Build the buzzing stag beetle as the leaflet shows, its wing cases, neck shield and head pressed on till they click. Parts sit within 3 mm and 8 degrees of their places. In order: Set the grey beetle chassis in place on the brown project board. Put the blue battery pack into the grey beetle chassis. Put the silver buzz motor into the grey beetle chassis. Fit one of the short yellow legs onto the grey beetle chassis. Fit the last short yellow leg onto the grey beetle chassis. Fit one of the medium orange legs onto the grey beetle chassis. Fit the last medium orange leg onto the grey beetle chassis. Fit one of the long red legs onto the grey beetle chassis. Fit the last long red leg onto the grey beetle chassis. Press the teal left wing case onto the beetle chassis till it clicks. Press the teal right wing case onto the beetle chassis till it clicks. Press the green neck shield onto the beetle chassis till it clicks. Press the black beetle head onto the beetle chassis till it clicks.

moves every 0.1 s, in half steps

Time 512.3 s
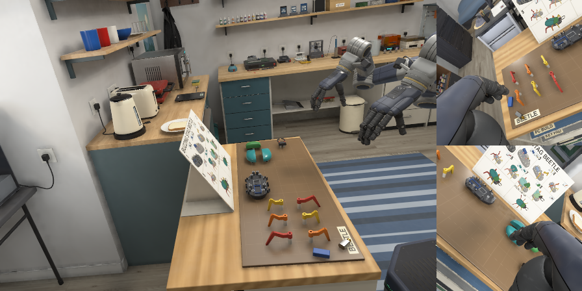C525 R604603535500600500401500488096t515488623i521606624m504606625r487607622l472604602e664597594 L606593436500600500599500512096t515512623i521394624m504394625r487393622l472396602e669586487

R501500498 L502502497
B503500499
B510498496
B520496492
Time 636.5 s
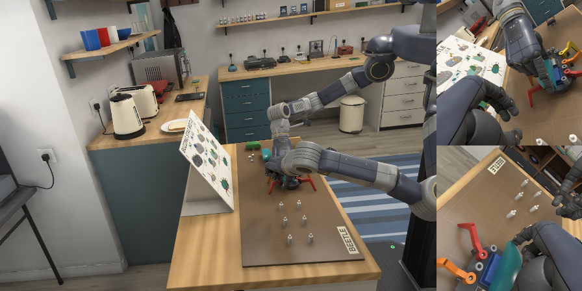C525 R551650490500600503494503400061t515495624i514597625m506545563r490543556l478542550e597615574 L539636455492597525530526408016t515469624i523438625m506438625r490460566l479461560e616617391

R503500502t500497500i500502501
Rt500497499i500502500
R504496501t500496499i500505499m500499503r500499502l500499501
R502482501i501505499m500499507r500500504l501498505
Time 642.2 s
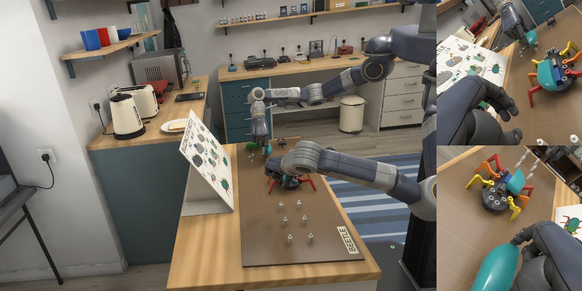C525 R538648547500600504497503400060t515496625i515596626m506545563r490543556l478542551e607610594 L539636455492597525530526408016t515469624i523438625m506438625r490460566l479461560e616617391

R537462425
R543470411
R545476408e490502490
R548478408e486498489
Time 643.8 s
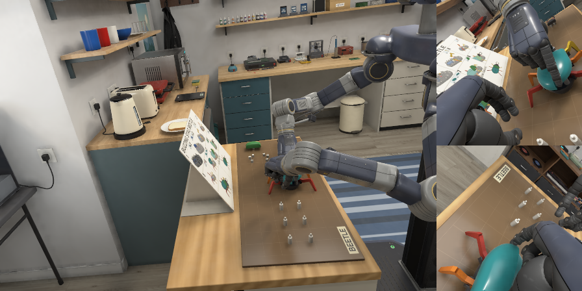C525 R556647490498600503497503400060t515496625i515596626m506545563r490543556l478542551e598615575 L539636455492597525530526408016t515469624i523438625m506438625r490460566l479461560e616617391

R500504503
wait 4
R502500501
hold
R502500501
R502500501t502534501
hold
hold
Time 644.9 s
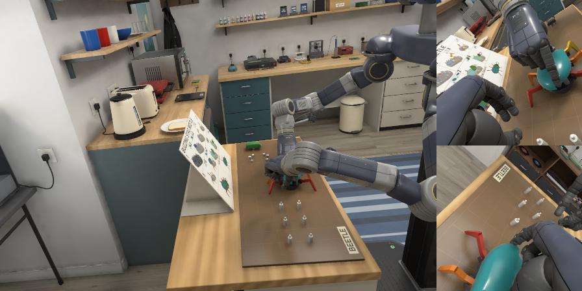C525 R555647490498600503497503400060t515496625i515596626m506545563r490543556l478542551e598615575 L539636455492597525530526408016t515469624i523438625m506438625r490460566l479461560e616617391

R502504501
R500508503501500498500
R500510503
R502510501
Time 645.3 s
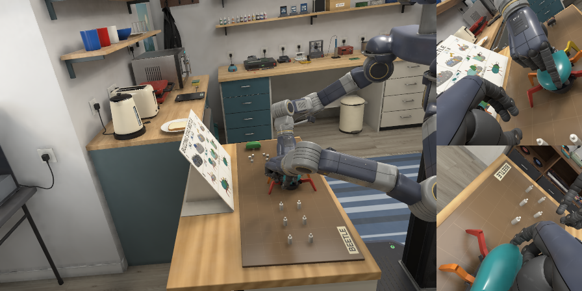C525 R555648490499600504497504400060t515496625i515596626m506545563r490543556l478542551e598616575 L539636455492597525530526408016t515469624i523438625m506438625r490460566l479461560e616617391

hold
R502504501
hold
hold
R503504500
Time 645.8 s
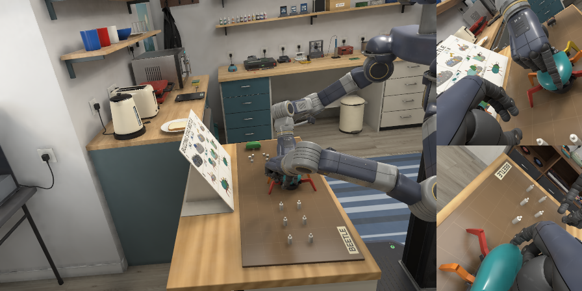C525 R555649490499600504497504400060t515496625i515596626m506545563r490543556l478542551e598616575 L539636455492597525530526408016t515469624i523438625m506438625r490460566l479461560e616617391

R503510500497500500500e498496503
R502516501
R503520502
R502528501
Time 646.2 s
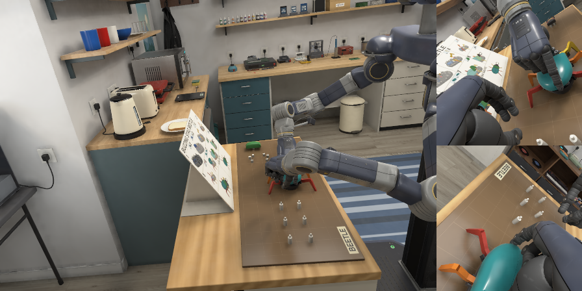C525 R555650490498600502497502400060t515495625i515596626m506545563r490543556l478542551e598616575 L539635455492597525530526408016t515469624i523438625m506438625r490460566l479461560e616617391

R502532501
R502530501
hold
hold
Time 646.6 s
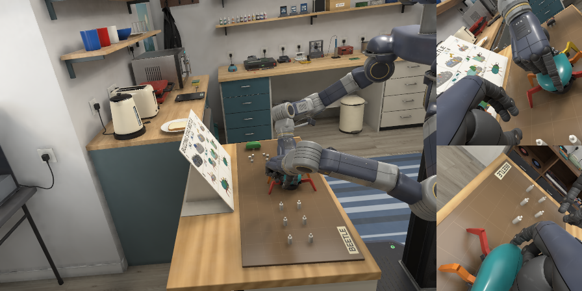C525 R555651490498600502497502400061t515495625i515596626m506545563r490543556l478542551e599617575 L539636455492597525530526408016t515469624i523438625m506438625r490460566l479461560e616617391

R503514502t500518502i500483501
R503500502t499500500i499500500
R502500501t500498500i500501500
Rt500497499i500502500
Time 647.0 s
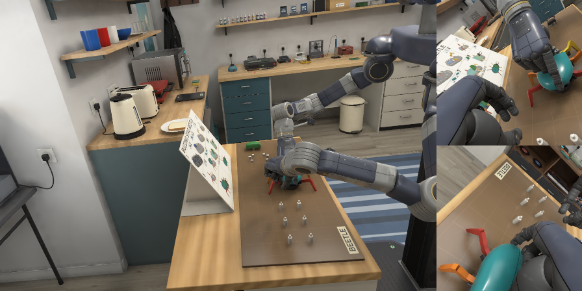C525 R555650490499600503497503400065t515492624i515598626m506545563r490543556l478542551e598616575 L538636455492597525530526408016t515469624i523438625m506438625r490460566l479461560e616617391

Ri501502500
R503498502
R503486502i500502500m500499503r500499502l500499501
R502472501i500503499m500499506r501497503l500500503
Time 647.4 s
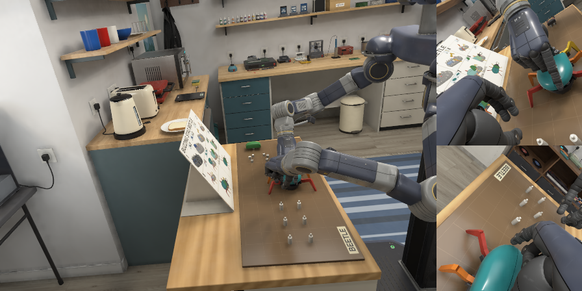C525 R555648490499600503497503400066t515492624i515601625m506544564r490542557l478541552e598616575 L539636455492597525530526408016t515469624i523438625m506438625r490460566l479461560e616617390

R502462501t500499500m500500506r500498506l500499504
R503462500m500500506r500499504
R503476500m500500506r500500503l501498505
Rr500500502l501498503
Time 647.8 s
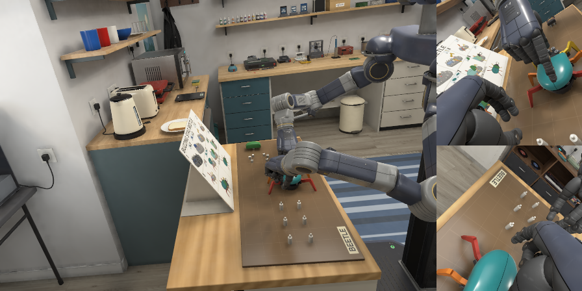C525 R555641490499600503497503400067t515491624i515602625m506543573r490540562l478540557e596613575 L539636455492597525530526408016t515469624i523438625m506438625r490460566l479461560e616617390

Rr500500502l501499503
Rr500500502
Rr500500502
Rr500500502l500500501
hold
R503504502
hold
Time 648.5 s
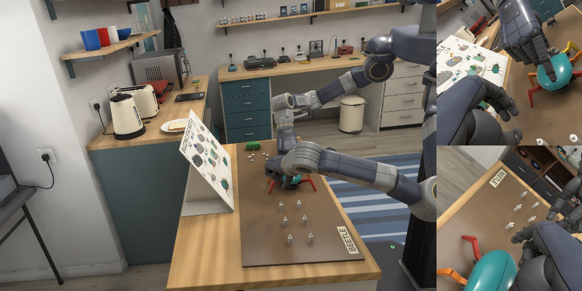C525 R555642490499600503497503400067t515491624i515603625m506544574r490540566l479539560e596613575 L539636455492597525530526408016t515469624i523438625m506438625r490460566l479461560e616617390

hold
hold
R495498522500510500500t500506501i500494501e502490517
R487494546500522500500
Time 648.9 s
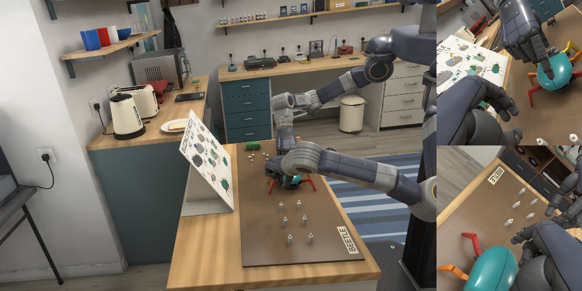C525 R554641493499600503491503400062t515494625i515599625m506544574r490540566l479539560e597613577 L539636455492597525530526408016t515469624i523438625m506438625r490460566l479461560e616617390

R482490567499532502500t500505500
R478490582499540502500t500506501i500492501l500500499
R472488596500546500500t500500499i500499500l501500500
R470486604500550500500e540498552
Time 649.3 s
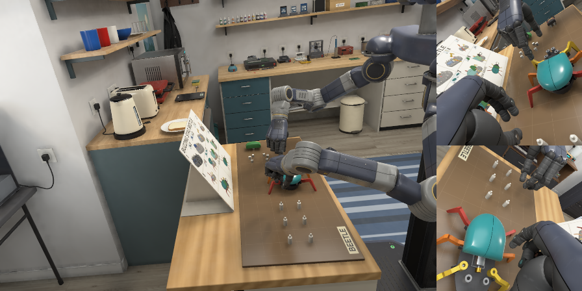C525 R549638512499600502460502408055t515499625i516594626m506544574r490540566l479539559e605615587 L539636455492597525530526408016t515469624i523438625m506438625r490460566l479461560e616617390

R468486607500554500500t500498499e541496551
R468486607500554500500e539496541
R469484606499552502500e535494536
R469486609499552502500
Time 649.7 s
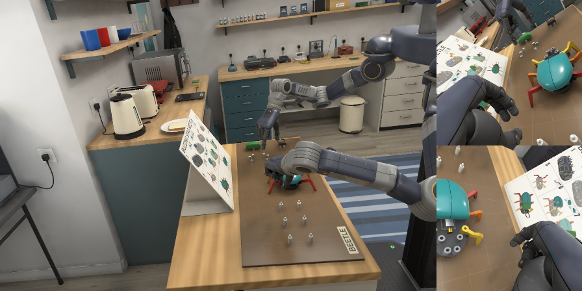C525 R541635536500600501427501432057t515497624i515596625m506544574r490540566l479539560e615615597 L539636455492597525530526408016t515469624i523438625m506438625r490460566l479461560e616617391

R468486607500554500500
R469486606500554500500
R469486606500552500500e514482521
R468486607500552500500e509480520
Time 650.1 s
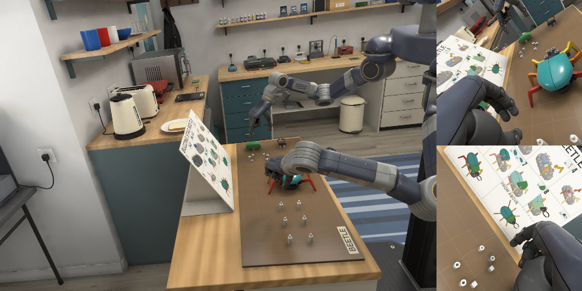C525 R534631560500600500406500466057t515497624i515596625m506544574r490540566l479539560e620614602 L539636455492597525530526408016t515469624i523438625m506438625r490460566l479461560e616617391

R469492606500554503500e506484515
R470508602499552502500e504490511
R478540579500540500500
R486570553502526501500
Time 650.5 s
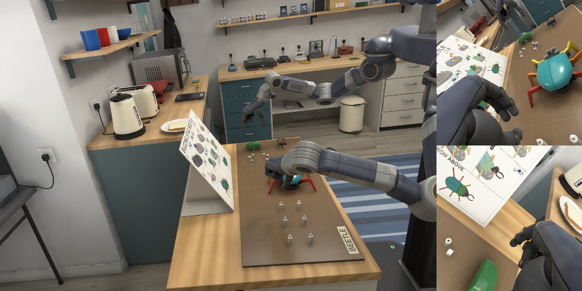C525 R528636579500600499400500500057t515497624i515596625m506544574r490540566l479539560e623614604 L539636455492597525530526408016t515469624i523438625m506438625r490460566l479461560e616617390

R494578523502512501500
R499568507
R503550500
R503532500
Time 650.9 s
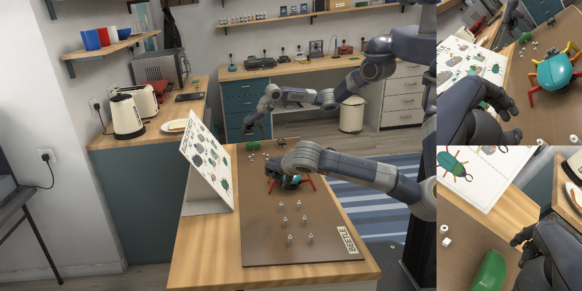C525 R527649581500600500400500503057t515497624i515596625m506544574r490540566l479539560e627621600 L539636455492597525530526408016t515469624i523438625m506438625r490460566l479461560e616617390

R501516498
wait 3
R503500500
hold
R503500500
hold
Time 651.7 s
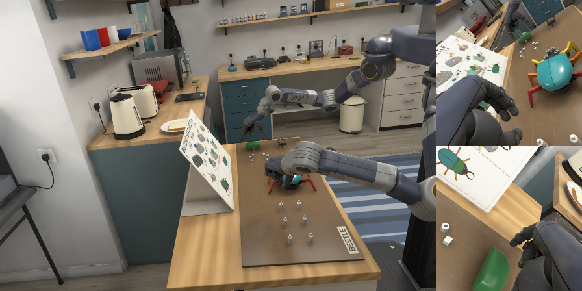C525 R528650581500600500400500503057t515497624i515596625m506544574r490540566l479539560e627622600 L539636455492597525530526408016t515469624i523438625m506438625r490460566l479461560e616617390

hold
R503516500e499494502
R504532498500502500500e503502500
R503534500
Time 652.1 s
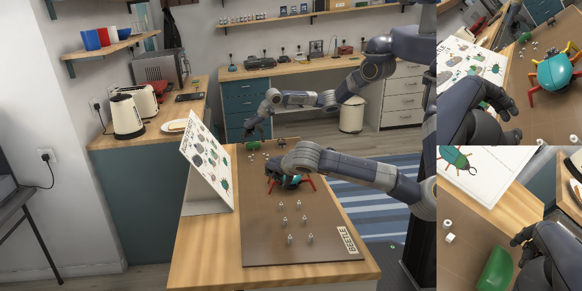C525 R528655581500600500400500504057t515497624i515596625m506544574r490540566l479539560e628622599 L539636455492597525530526408016t515469624i523438625m506438625r490460566l479461560e616617391

R503528500500500500500
R501516498
hold
hold
Rt500506500i500496500
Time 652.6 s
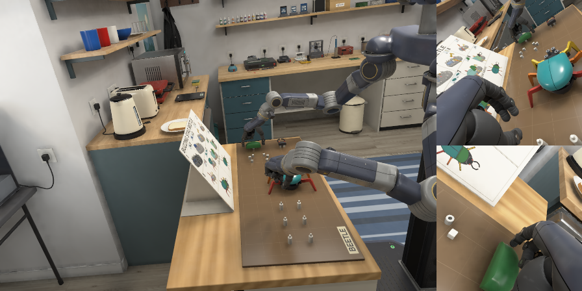C525 R528657581500600500400500504057t515497624i515596625m506544574r490540566l479539560e629624599 L539636455492597525530526408016t515469624i523438625m506438625r490460566l479461560e616617390

Ri500495500
Rt500506500i500495500
Rt500506500i500495500
Rt500506500i500495500
Rt500502500i500495500
Rt500515500i500486500m500500499r500501499l500500499
Rt501530497i502471497m500500497r500500497l500500497
